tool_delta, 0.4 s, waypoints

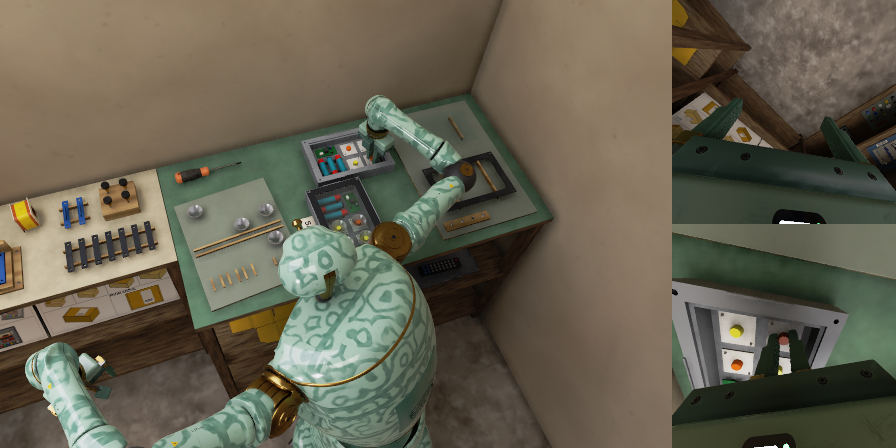R 180 1313 1079, 0 100 1, 68 1 -73, 15. L -495 1258 320, 1 100 1, -56 1 -83, 110. Base. Camera 2138, 4 85 53, 100 -5 0

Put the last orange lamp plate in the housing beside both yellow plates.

R500500501500500500515 L500500500 B500500500
